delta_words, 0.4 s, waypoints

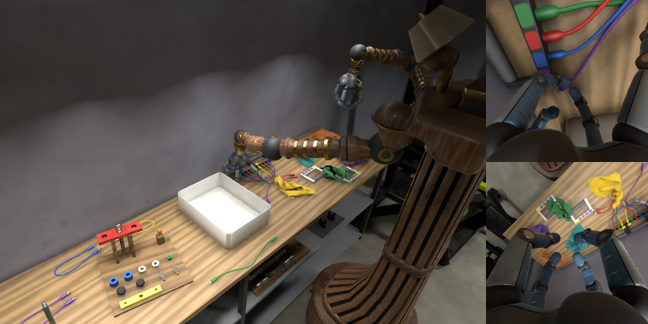R 601 683 1681, 0 100 1, -79 -1 62, 44, tips 0 -32 178, 31 0 179, 0 31 178, -32 0 179. L 34 1147 1600, 0 100 1, 98 0 -19, 163, tips 0 148 155, 12 4 175, 0 -34 132, -20 0 179. Base. Camera 1170, 3 54 84, 100 -5 0

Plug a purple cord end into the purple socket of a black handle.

R left 1 down 1 away 1 open 1t500500500i500500500m500500500r500500500 L left 1 down 6 tipnear 1 open 1t500500500i519486507m500500500r500500500 B500500500
